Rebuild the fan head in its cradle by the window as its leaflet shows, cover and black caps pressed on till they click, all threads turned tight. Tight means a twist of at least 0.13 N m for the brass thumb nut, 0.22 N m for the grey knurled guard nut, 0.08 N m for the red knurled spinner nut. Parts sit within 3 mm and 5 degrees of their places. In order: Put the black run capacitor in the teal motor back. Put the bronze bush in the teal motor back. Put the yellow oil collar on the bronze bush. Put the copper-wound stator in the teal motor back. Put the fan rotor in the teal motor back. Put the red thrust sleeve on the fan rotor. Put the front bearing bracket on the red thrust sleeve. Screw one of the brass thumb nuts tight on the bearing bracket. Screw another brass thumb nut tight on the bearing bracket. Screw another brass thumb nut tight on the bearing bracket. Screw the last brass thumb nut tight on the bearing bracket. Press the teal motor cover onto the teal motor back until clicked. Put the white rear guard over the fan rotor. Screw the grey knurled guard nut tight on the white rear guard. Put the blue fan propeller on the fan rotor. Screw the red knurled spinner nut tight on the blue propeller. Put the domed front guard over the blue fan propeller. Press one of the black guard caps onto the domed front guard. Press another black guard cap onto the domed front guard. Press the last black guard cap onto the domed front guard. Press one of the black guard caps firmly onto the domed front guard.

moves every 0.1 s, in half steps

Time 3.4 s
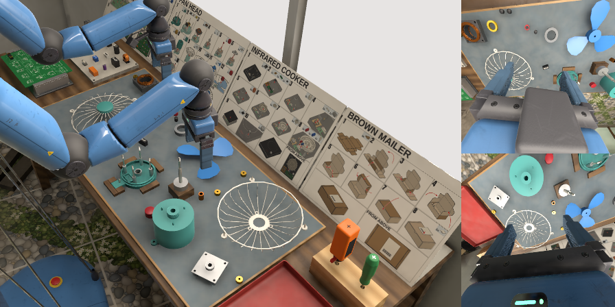C544 R484713470500600500460500592094e419680431 L450724568500600500540500408094e381677531

hold
B502500506
B507501520
B513503537
B517505550
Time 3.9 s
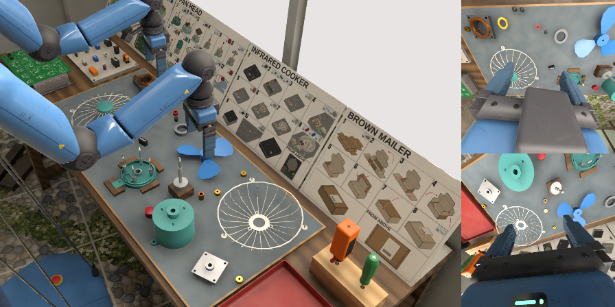C544 R485713483500600501453500588094e423680438 L443723578500600501547501412094e378677535

B520505557
B520505558
B517504551
B512503538
B507501521
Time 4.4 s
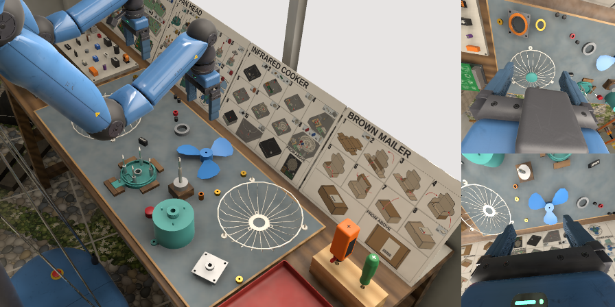C544 R484714516500600499437500578094e431680460 L426724602500600500562500422094e369677546

hold
hold
hold
hold
hold
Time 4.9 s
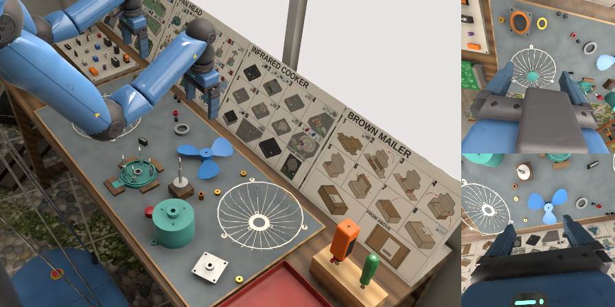C544 R484713515500600500437500578094e431680461 L425723601500600500563500422094e368677547

hold
hold
hold
hold
R501502494500496500500 L501502494500502500460
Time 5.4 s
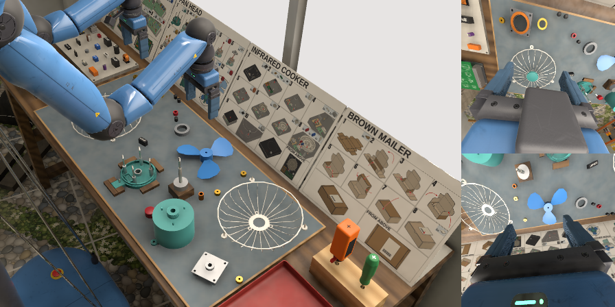C544 R484713516500600500437500578094e432680461 L425723601500600500563500422094e368677547

R505514483500476500500 L504518476500516500460
R508528468500454500500 L507536454500532500460
R513538452500434500500 L510548433500544500460
R515544442500422500500 L513556420500552500460
R514548438500416500500 L512560416500556500466
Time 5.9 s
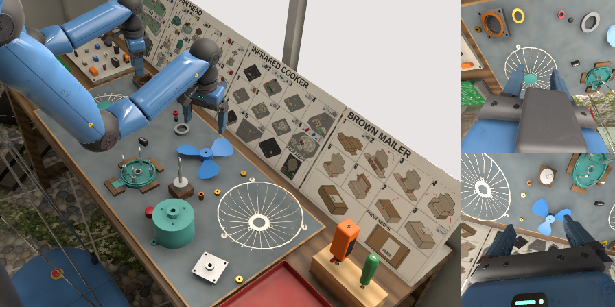C544 R487723504500600500405500532094e429683454 L428736585500600500529500404054e365682538

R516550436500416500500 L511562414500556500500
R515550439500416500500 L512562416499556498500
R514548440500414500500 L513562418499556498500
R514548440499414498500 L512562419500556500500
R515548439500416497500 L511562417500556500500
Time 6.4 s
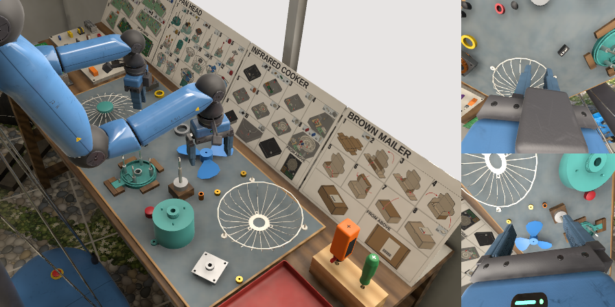C544 R491737487500600500412500453094e425686445 L431753562500600501475500403028e360685528

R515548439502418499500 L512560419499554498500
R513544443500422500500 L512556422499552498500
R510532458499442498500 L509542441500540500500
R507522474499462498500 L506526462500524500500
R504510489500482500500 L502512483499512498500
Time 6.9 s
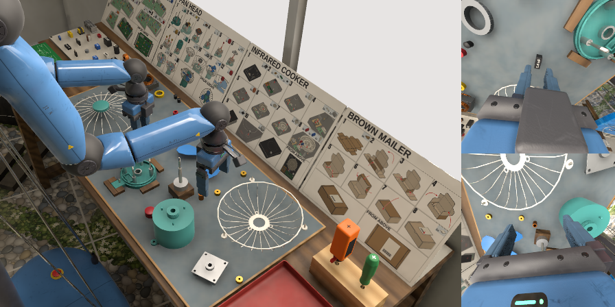C544 R494746475500600500449500414094e422687440 L433765546500600501442500419028e360686522

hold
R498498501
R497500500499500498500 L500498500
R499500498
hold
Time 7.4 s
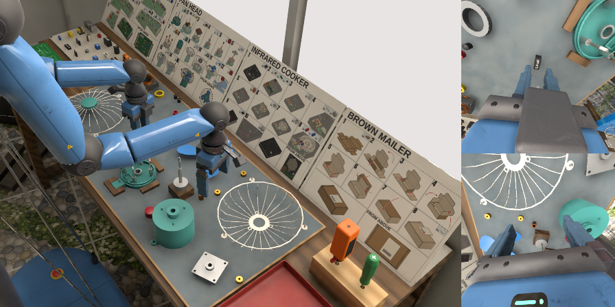C544 R494746475500600500450500413094e422688440 L433765546500600500441500419028e359686522

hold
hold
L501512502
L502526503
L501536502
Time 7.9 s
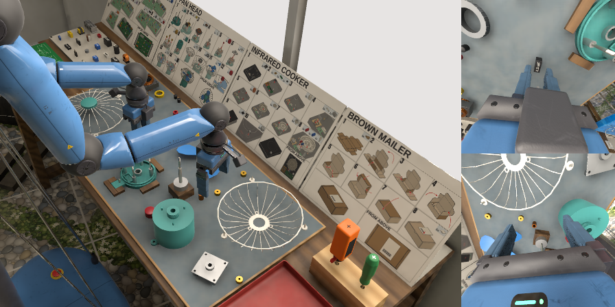C544 R494746475500600500450500414094e422688440 L434769546500600500441500419028e361686523

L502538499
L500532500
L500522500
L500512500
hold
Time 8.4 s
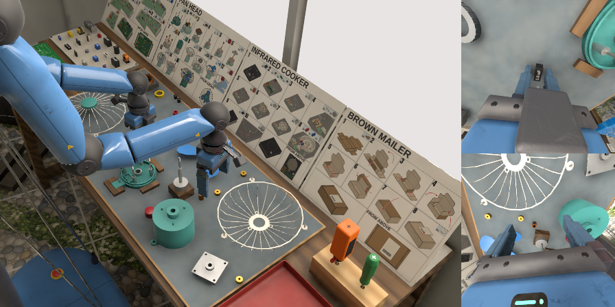C544 R494746475500600500450500414094e422688440 L434776546500600500441500419028e364685524

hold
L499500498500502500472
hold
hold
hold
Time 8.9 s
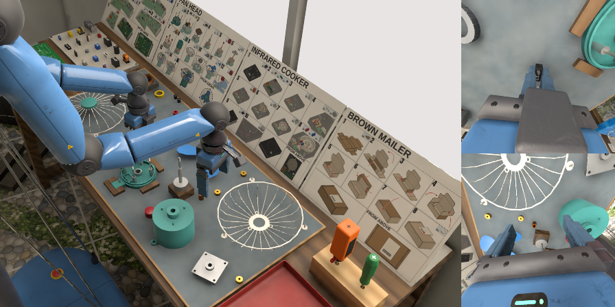C544 R494746475500600500450500414094e422688440 L434776546500600500441500420013e364685524

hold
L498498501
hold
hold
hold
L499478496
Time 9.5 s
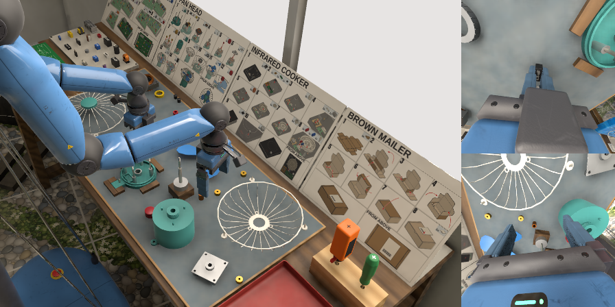C544 R494746475500600500450500414094e422688440 L434776546500600500441500420013e364685524

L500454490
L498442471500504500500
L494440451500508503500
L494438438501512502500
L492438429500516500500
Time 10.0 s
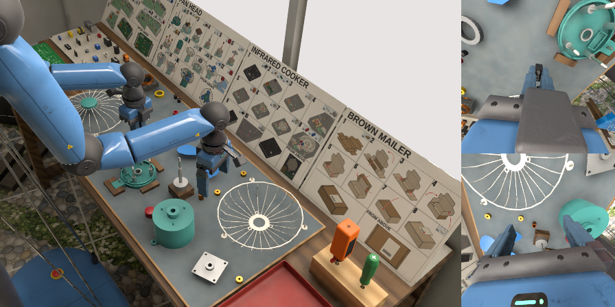C544 R494746475500600500450500414094e422688440 L433761536500600501436501423013e356688519

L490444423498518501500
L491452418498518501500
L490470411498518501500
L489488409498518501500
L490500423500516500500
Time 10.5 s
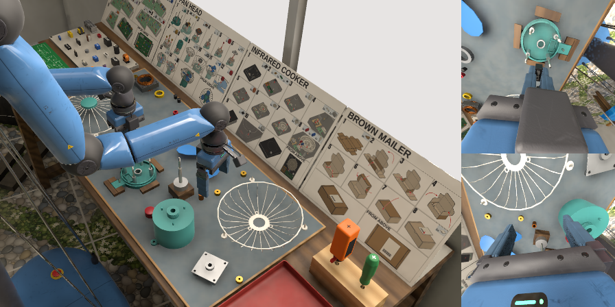C544 R494746475500600500450500414094e422688440 L430750513499600501424500435013e350689514

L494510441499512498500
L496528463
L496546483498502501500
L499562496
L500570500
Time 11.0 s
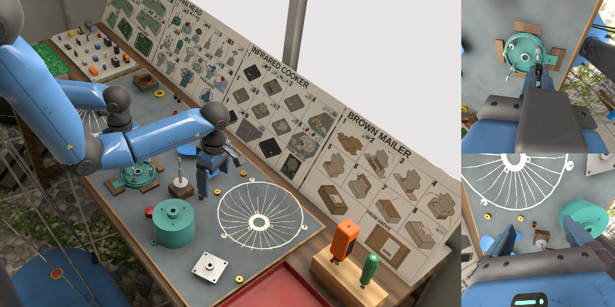C544 R494746475500600500450500414094e422688440 L428760504499600500421499439013e350689512

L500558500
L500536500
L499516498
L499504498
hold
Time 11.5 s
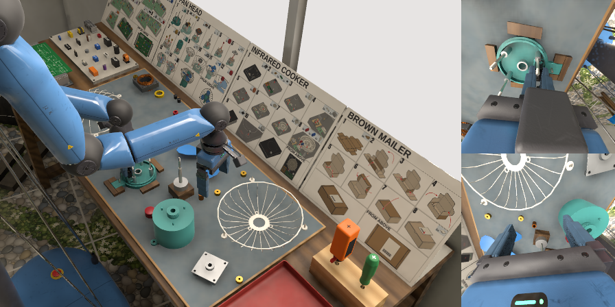C544 R494746475500600500450500414094e422688440 L428770504499600500421500439013e352689512

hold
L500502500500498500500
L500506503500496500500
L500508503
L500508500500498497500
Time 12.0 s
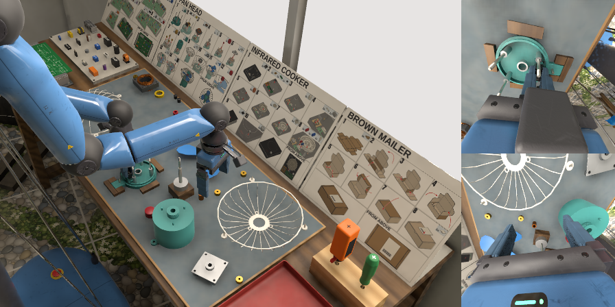C544 R494746475500600500450500414094e422688440 L428771505500600500422500438013e353688512

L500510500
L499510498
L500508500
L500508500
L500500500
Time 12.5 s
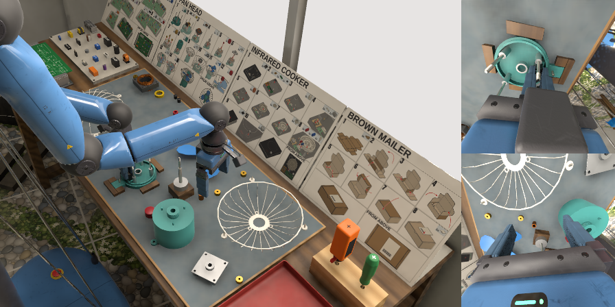C544 R494746475500600500450500414094e422687440 L428772505500600500422501437013e353688512

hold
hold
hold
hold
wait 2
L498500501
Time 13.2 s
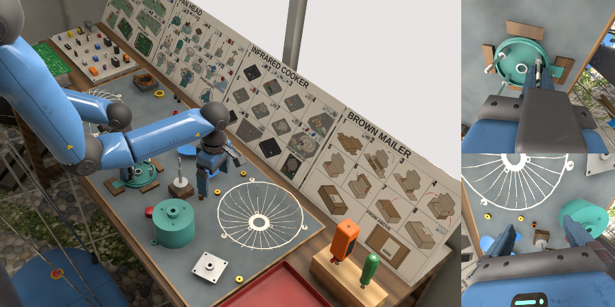C544 R494746475500600500450500414094e422688440 L428773505501600500422501437013e352688512

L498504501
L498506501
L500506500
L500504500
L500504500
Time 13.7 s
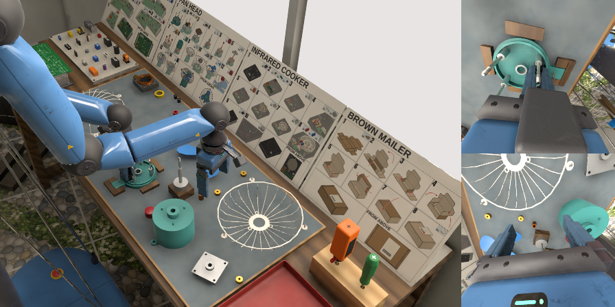C544 R494746475500600500450500414094e422688440 L428774505501600500422501437013e353688512

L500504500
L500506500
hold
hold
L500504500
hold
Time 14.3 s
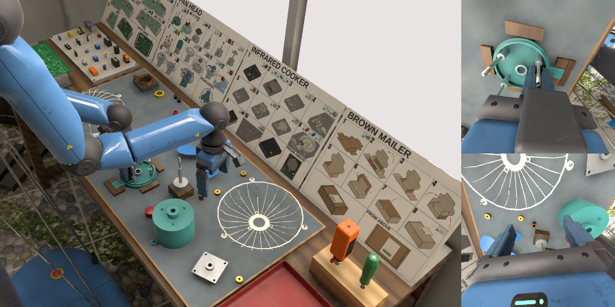C544 R494746475500600500450500414094e422687440 L428774505501600500422500437013e353688512

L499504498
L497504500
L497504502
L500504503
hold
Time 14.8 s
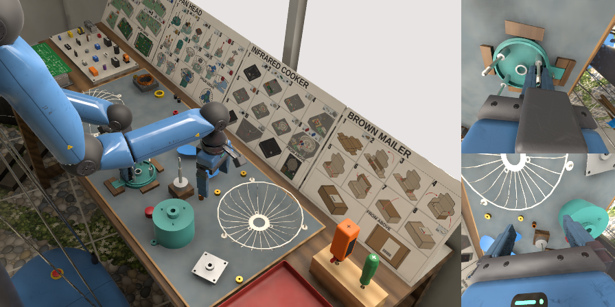C544 R494746475500600500450500414094e422688440 L428774505500600500422500437013e353688512

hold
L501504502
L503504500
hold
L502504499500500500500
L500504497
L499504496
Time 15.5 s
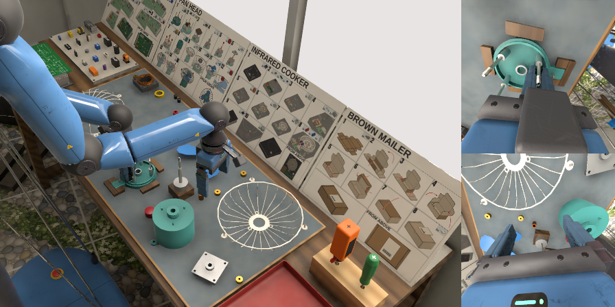C544 R494746475500600500450500414094e422688440 L428774505500600500422500437013e354688512

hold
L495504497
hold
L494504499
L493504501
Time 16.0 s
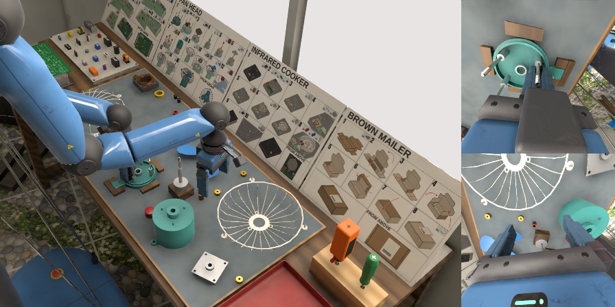C544 R494746475500600500450500414094e422688440 L428774504501600500422501437013e353688512

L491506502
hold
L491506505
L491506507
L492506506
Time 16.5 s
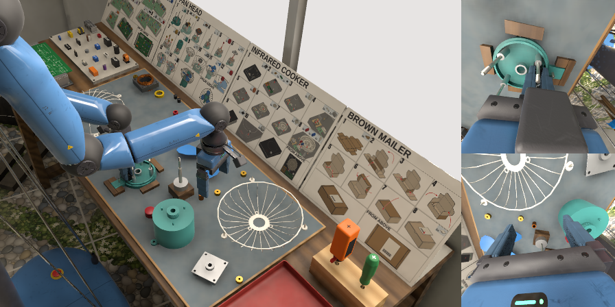C544 R494746475500600500450500414094e422688440 L428774505501600499422501437013e352689512

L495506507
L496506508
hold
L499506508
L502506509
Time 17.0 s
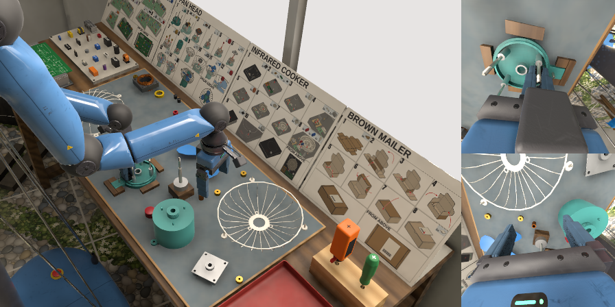C544 R494746475500600500450500414094e422687440 L428774505500600499422500437013e353688512

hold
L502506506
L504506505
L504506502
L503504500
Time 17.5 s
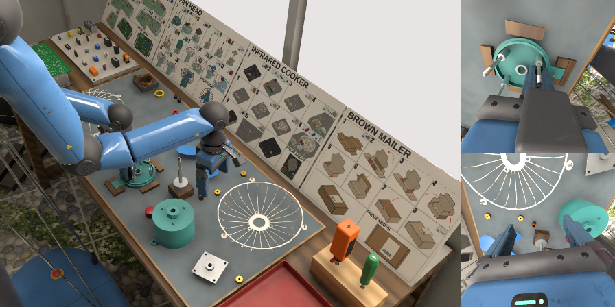C544 R494746475500600500450500414094e422687440 L428774505500600500422500437013e354688512

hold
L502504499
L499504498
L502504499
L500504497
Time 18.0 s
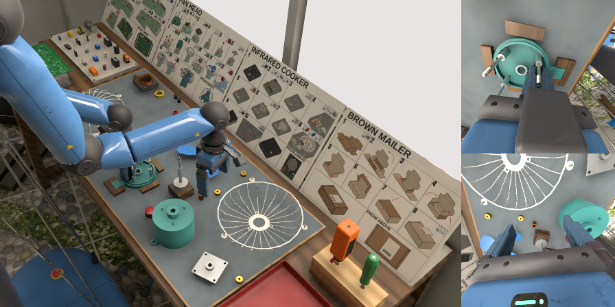C544 R494746475500600500450500414094e422688440 L428774505500600500422500437013e353688512

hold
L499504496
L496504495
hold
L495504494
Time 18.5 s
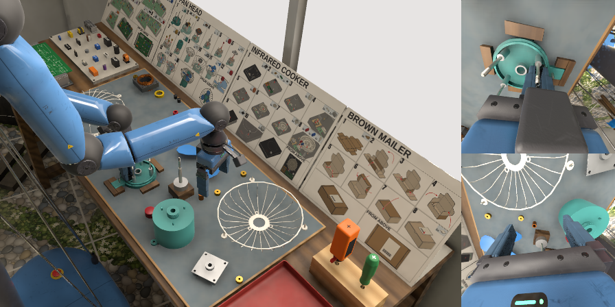C544 R494746476500600500450500414094e422688440 L428774504501600500422501437013e353688512

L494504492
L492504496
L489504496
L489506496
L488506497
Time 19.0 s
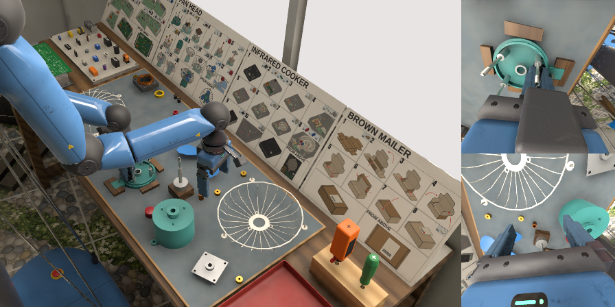C544 R494746475500600500450500414094e422688440 L428774504502600501422502437013e352689512

L483506498
L499498498500500500500
hold
hold
hold
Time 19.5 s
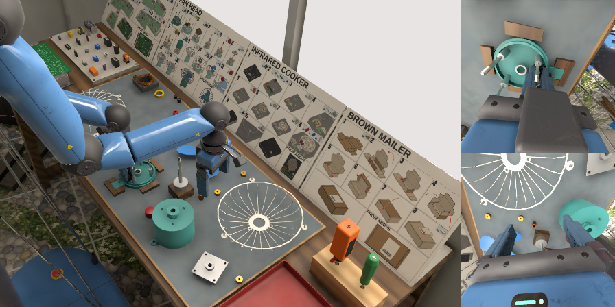C544 R494746475500600500450500414094e422688440 L428774504502600501422502437013e352689512

L497500500
L497500500500500500510
L497500500500500500506
hold
hold
hold
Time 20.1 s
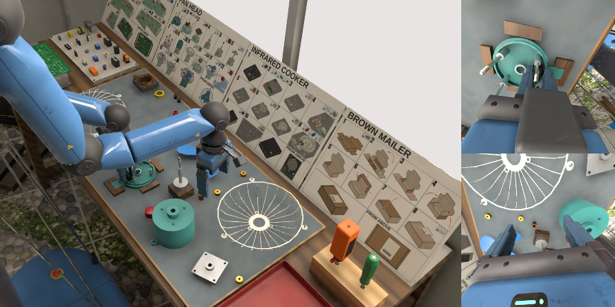C544 R494746475500600500450500414094e422688440 L428774504502600501422502437020e352689512

hold
R498502501500500500460 L500494500
R490516510500496500460 L500470500
R482532522500492500460 L500442500
R475546533500488500460 L500420500
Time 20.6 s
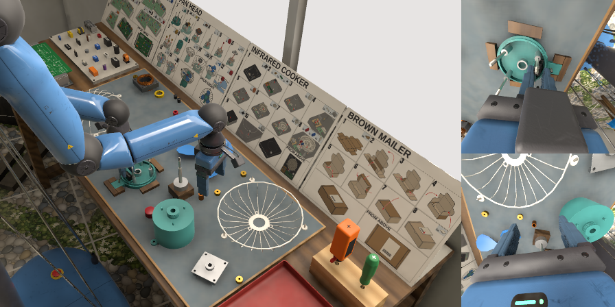C544 R492750478500600500452500412071e421688441 L428767504502600501422502437019e349689512

R469554538500486500460 L500414503
R469556538500488500473 L502428512
R473550534502488499500 L503448526
R483534524502492499500 L502466550500498503500
R488520514501496502500 L503478572500494503500
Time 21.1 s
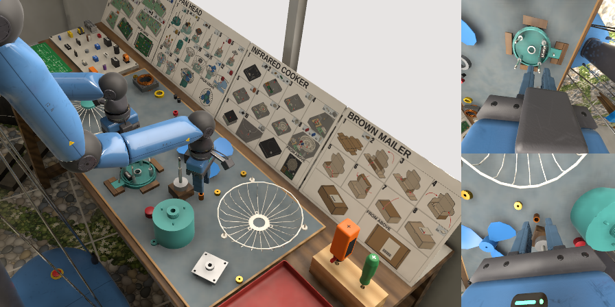C544 R485764487500600500462500407030e420688443 L428750510502600501423502437019e347689514

R495508507 L504480589500492500500
L505480596500494500500
L505480599501494502500
L505480599501492502500
L505480599501492502500
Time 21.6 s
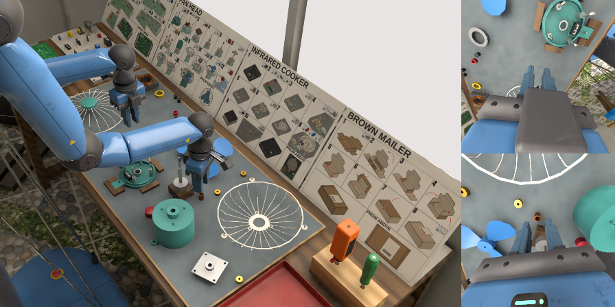C544 R484765488500600500463500407030e421687443 L430744537501600500427501432019e351689518

L505482599501492502500
L505482599500494500500
L502480598500494500500
L503480597501492502500
L505480599503492500500
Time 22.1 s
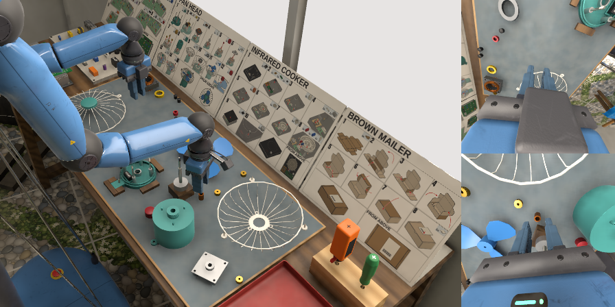C544 R484765488500600500463500407030e421687443 L431739564500600500432500427019e360686528

L505480599502494499500
L503480597500494500500
L503480597501492502500
L503480597501492502500
L505480596500492500500
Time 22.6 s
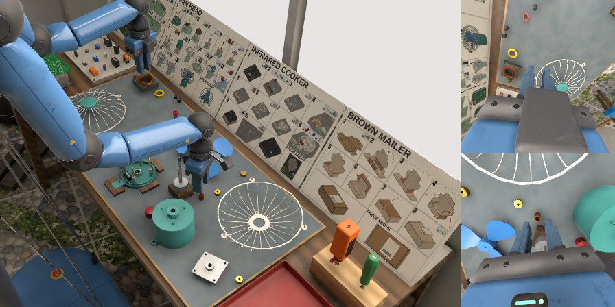C544 R484765488500600500463500407030e421687443 L433734591500600500437500422019e370678542

L504482589500494500500
L503486564501496502500
L502490537
L500494516502498499500
hold
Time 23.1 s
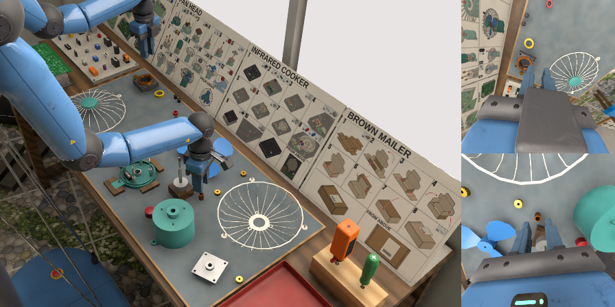C544 R484765488500600500463500407030e421687443 L433731607499600500440499420019e375671552

hold
L500500500
hold
R500502500
R501514502499498498500
